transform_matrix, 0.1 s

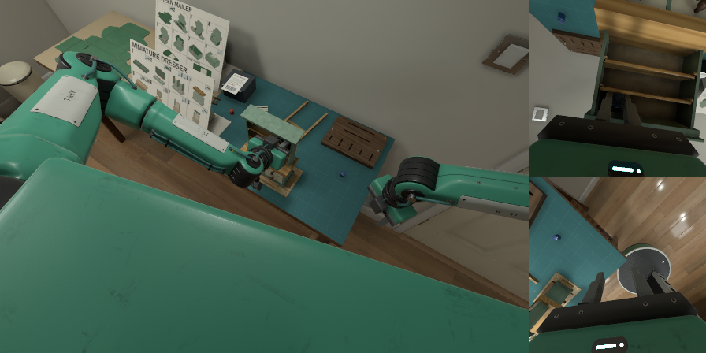R 425 -198 209, 1 0 -100, -77 -64 -1, 50. L 565 111 231, 87 -24 -43, 26 96 0, 20. Base. Camera 117 20 852, 44 15 -89, 32 -95 0
right matrix: 0.643 -0.766 0.010 0.425 -0.766 -0.643 0.003 -0.198 0.004 -0.009 -1.000 0.209; gripper: 0.050
left matrix: -0.412 0.263 0.872 0.565 0.113 0.965 -0.238 0.111 -0.904 0.000 -0.428 0.231; gripper: 0.020
base: 0.000 0.000 0.000

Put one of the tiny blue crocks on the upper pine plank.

right matrix: 0.643 -0.766 0.010 0.425 -0.766 -0.643 0.003 -0.197 0.004 -0.009 -1.000 0.210
left matrix: -0.412 0.263 0.872 0.566 0.112 0.965 -0.238 0.111 -0.904 0.000 -0.427 0.231; gripper: 0.031
